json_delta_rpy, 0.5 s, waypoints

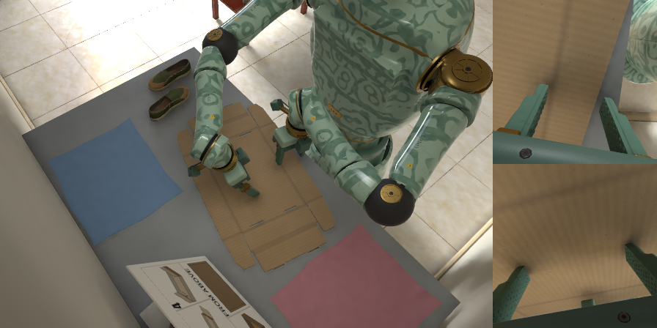R 506 19 18, -43 9 -90, -20 -98 0, 110. L 372 46 24, 6 -1 -100, -98 19 -6, 60. Base. Camera 830 430 926, -33 -41 -85, -80 60 2

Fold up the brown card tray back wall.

{"right": {"position": {"x": 0.2, "y": -0.1, "z": -13.2}, "rotation": {"roll": 0.4, "pitch": -0.4, "yaw": 0.0}}, "left": {"position": {"x": 1.6, "y": 0.8, "z": -6.2}, "rotation": {"roll": 0.0, "pitch": 0.1, "yaw": 0.0}}, "base": {"forward": 0.2, "left": 0.0, "turn_left": 0.0}}
